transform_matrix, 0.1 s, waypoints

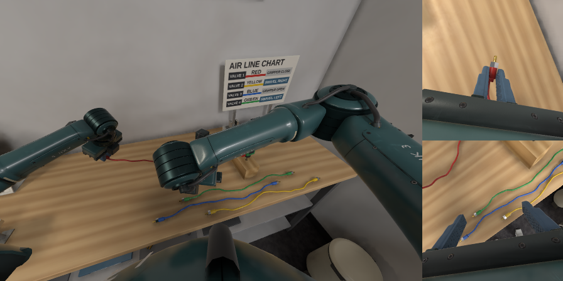R 359 52 208, 50 -7 -86, -9 -100 3, 102. L 467 432 164, 15 48 -86, 96 -26 3, 14. Base. Camera 114 5 562, 76 4 -65, 5 -100 0
right matrix: 0.862 -0.087 0.499 0.359 -0.058 -0.996 -0.074 0.052 0.503 0.034 -0.864 0.208; gripper: 0.102
left matrix: 0.212 0.965 0.154 0.467 0.838 -0.261 0.480 0.432 0.503 0.027 -0.864 0.164; gripper: 0.014
base: 0.000 0.000 0.000

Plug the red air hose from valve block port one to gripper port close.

right matrix: 0.862 -0.087 0.500 0.358 -0.058 -0.996 -0.072 0.051 0.504 0.033 -0.863 0.209
left matrix: 0.209 0.966 0.151 0.466 0.840 -0.256 0.479 0.432 0.502 0.026 -0.865 0.164; gripper: 0.000
base: -0.019 0.026 0.104
